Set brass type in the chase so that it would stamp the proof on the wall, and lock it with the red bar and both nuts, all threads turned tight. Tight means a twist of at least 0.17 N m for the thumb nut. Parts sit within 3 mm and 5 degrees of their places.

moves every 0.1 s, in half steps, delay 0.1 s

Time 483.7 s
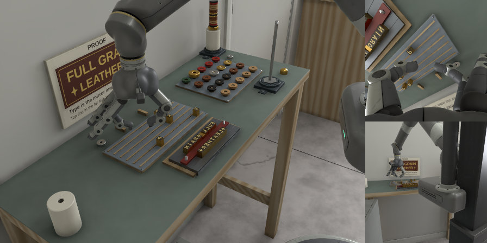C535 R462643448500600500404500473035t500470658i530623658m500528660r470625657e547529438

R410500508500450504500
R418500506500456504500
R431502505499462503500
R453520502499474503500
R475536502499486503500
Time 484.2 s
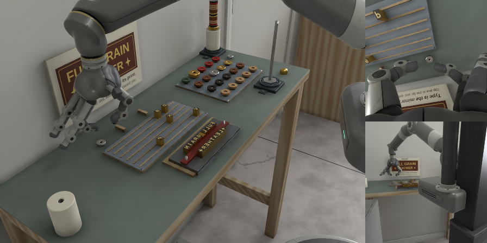C535 R440643450499600498424498436035t500470658i530623658m500528660r470625657e535547442

R492530501
R498514501
R500506500501500502500
R500504500
hold
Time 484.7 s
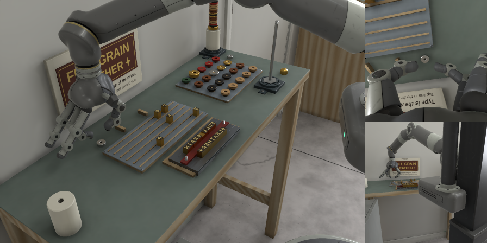C535 R438649450498600498426497432035t500470658i530623658m500528660r470625657e533549442

hold
hold
R499502503
R498506505
R500516504
R501528502
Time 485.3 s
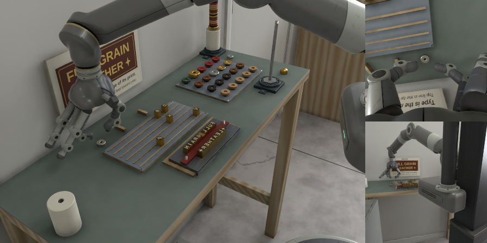C535 R438650450498600498426497433035t500470658i530623658m500528660r470625657e533550443

R500534500
R500534500
R500526500
R500518500
R500508500
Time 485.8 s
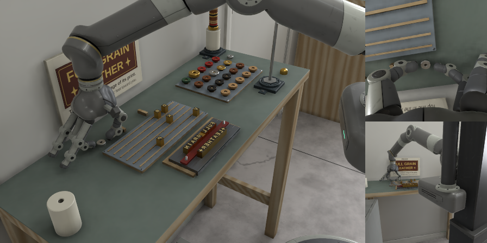C535 R438658450498600498426497433035t500470658i530623658m500528660r470625657e531554443

R500504500
R500502500
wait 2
Rt500506500m500495500
hold
Rm500495500
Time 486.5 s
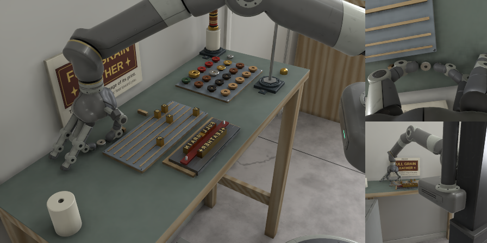C535 R438659450498600498426497433029t500473658i530623658m500525660r470625657e531554443

Rt500503500m500495499
Rm500495500
Rt500502500m500495500
Rt500503500m500495500
Rt500499500m500499499
Rt500501499i500499501m500497498r500497503
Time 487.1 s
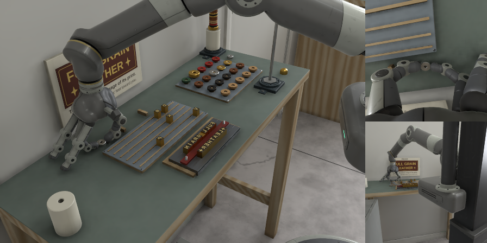C535 R438659450498600498426497433020t500476658i530623658m500519661r470625657e531554443

Ri500495504m500496497r500493506
R500498500t500503499i500492506m500495498r500493506
R500490500i500492506r500492506
R500482500i500492506r500492506
R501478502t500503499i500492505r500492506
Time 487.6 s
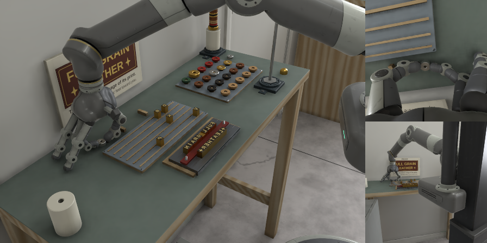C535 R438657450498600498426497433019t500476658i530614666m500518660r470615665e531553443

R501476502i500492505r500492505
R500470500t500504499i500493504m500495499
R504464498500502500500i500493504r500496502
R511462495500506500500i500494503r500495503
R529468488500514500500m500495498r500494503
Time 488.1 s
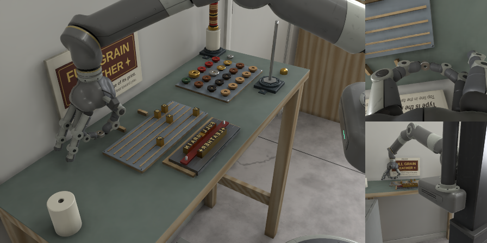C535 R439649450498600498425497434018t500477658i530602672m500518661r470606671e534548442

R553480477501524497500e534440473
R574490469501534497500
R584496462500538500500
R589500464500540500500
R589500464499542498500
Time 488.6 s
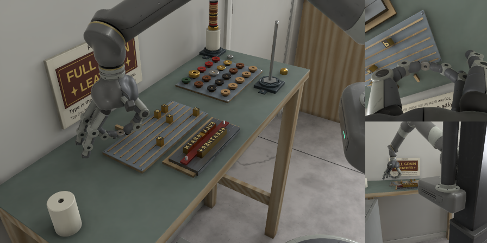C535 R459646442497600499408497461018t500477658i530601673m500518661r470600673e547529435

R588500463499542498500
R590500462500540500500
R591498464501540502500
R590498462499542503500
R583500465498538501500
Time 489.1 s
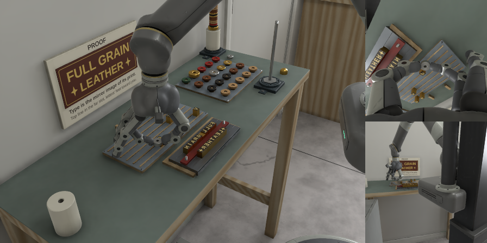C535 R483646432495600500400495500018t500477658i530601673m500518661r470600673e563515427

R574500469500534500500
R556504478500526500500
R533512486500514500500
R516514496500506500500
R506512498
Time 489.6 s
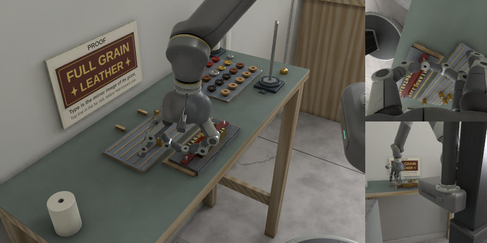C535 R496648427494600501402494520018t500477658i530601673m500518661r470600673e571510424

R499508498
hold
R500502500
hold
hold
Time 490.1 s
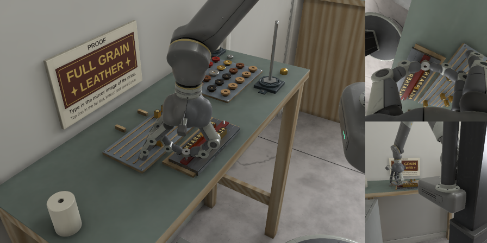C535 R496650427494600501402494520018t500477658i530601673m500518661r470600673e570510423

hold
R501506502500502500500
R501510502
R498510501
R496506500
R497502499
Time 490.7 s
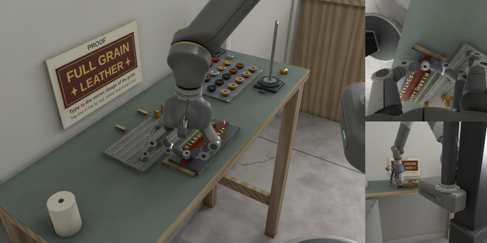C535 R496651427494600501402494521018t500477658i530601673m500518661r470600673e569511423

R501502497
hold
R503500501
hold
R502500504
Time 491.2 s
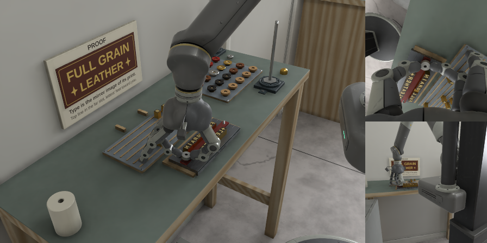C535 R496652426494600501402494521018t500477658i530601673m500518661r470600673e569511423

R501502502
R500504500
R499504498
R500506500
hold
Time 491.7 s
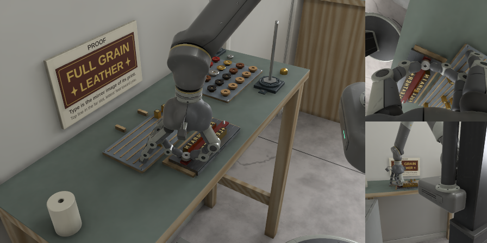C535 R496652427494600501402494521018t500477657i530601673m500518661r470600673e568511423

hold
Rt500501500m500496498
Rm500498499
Rt500499500m500501500
Rt500498500m500502500
Rt500496500m500503500
Rt500495501m500504500
Rt500494501i500512493m500506500r500512493
Rt500498500i500515491r500516490
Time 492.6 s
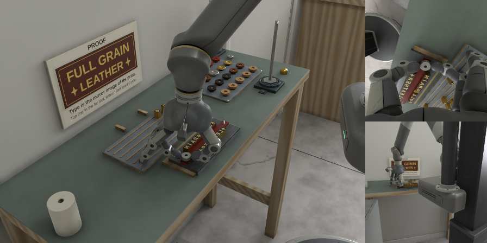C535 R496653427494600501402494521028t500472658i530603672m500524661r470603672e568512423

Ri500516490r500516489
Ri500513491m500501499r500513491
R500498500i500509493r500509493
R500492500t500500501i500506495r500506495
R500484500
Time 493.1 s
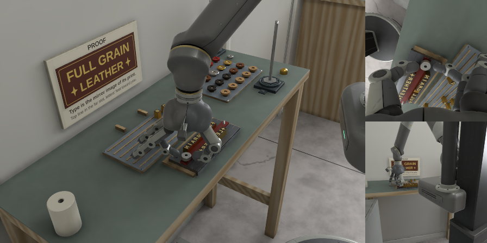C535 R496652427494600501402494521031t500472657i530623659m500526660r470623659e569511423

R500474500
R501466502i500501499r500501499
R505464511500506500500
R509466527500516500500
R519474555500530500500
